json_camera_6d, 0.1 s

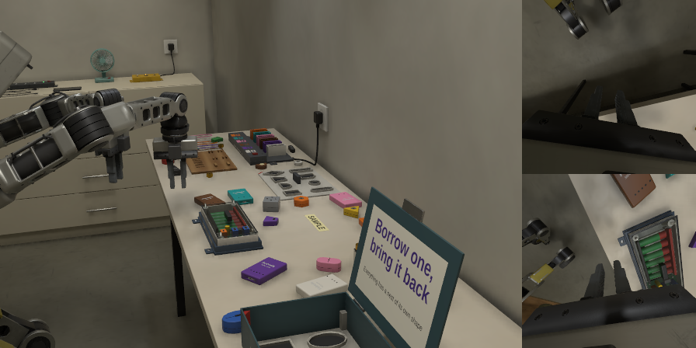R -217 24 1633, 2 95 31, 100 -5 7, 18. L -396 7 1705, 3 95 30, 26 -30 92, 24. Base. Camera 1430, -3 -95 -30
{"right": {"position": [-0.217, 0.024, 1.633], "rotation": [-0.079, -0.303, 0.950, 0.997, -0.047, 0.068], "gripper": 0.018}, "left": {"position": [-0.396, 0.007, 1.705], "rotation": [-0.964, -0.051, 0.259, 0.262, -0.299, 0.918], "gripper": 0.024}, "base": [0.000, 0.000, 0.000]}

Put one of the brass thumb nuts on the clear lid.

{"right": {"position": [-0.216, 0.025, 1.632], "rotation": [-0.078, -0.304, 0.949, 0.997, -0.046, 0.068], "gripper": 0.018}, "left": {"position": [-0.395, 0.007, 1.706], "rotation": [-0.965, -0.053, 0.258, 0.262, -0.299, 0.918], "gripper": 0.024}, "base": [-0.034, -0.001, 0.060]}
